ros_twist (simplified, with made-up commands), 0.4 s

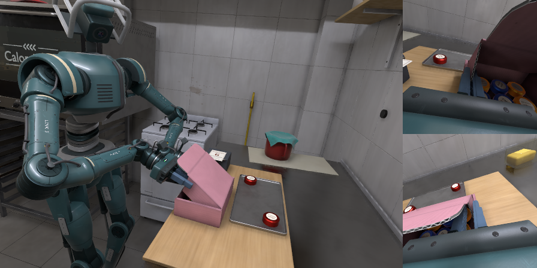R 499 -143 142, 94 -6 -34, -7 -100 -3, 14. L 516 74 99, 99 -5 -9, -5 -100 -1, 2. Base. Camera 672 -794 529, -22 93 -31, 96 26 10

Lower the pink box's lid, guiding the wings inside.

right_twist: {linear: {x: -0.087, y: -0.012, z: 0.039}, angular: {x: -0.15, y: 0.08, z: 0.13}}
right_gripper: {position: 0.014}
left_twist: {linear: {x: 0.000, y: 0.000, z: 0.000}, angular: {x: 0.00, y: 0.00, z: 0.00}}
left_gripper: {position: 0.004}
cmd_vel: {linear: {x: 0.000, y: 0.000}, angular: {z: 0.000}}
